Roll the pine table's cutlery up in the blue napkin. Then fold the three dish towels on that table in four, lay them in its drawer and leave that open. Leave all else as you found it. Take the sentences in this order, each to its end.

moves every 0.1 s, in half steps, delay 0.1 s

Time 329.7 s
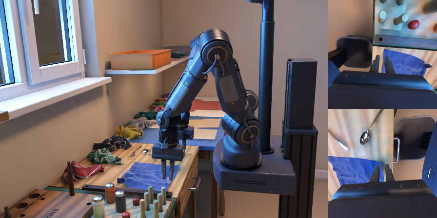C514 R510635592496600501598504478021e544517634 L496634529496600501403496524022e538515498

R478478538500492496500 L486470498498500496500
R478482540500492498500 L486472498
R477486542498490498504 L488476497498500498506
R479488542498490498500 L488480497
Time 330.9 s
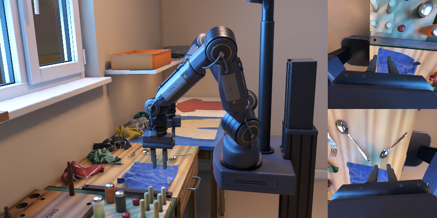C514 R500629609500600500600500493025e545519647 L490624528500600500403500524028e541514498

hold
hold
R502500498
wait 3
R489498511500502500500
R473500523
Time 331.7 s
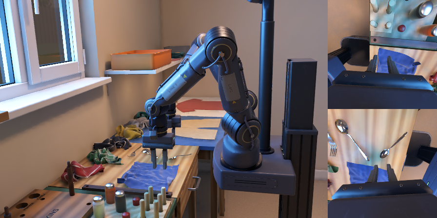C514 R500629609500600500600500493025e545519647 L490624528500600500403500524028e541514498

R456502535500506500500
R445504544500508500500
R440508548500508500500
R441508546500506502500
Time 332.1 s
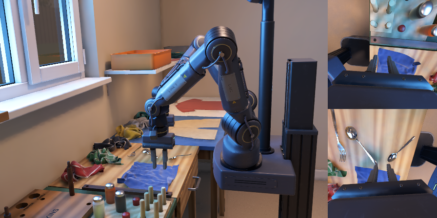C514 R489630617500600500599500488025e540523651 L490624528500600500403500524028e541514498

R441510546500506502500
R441512546500508500500
R441514546500508500500
R441514546500508502500
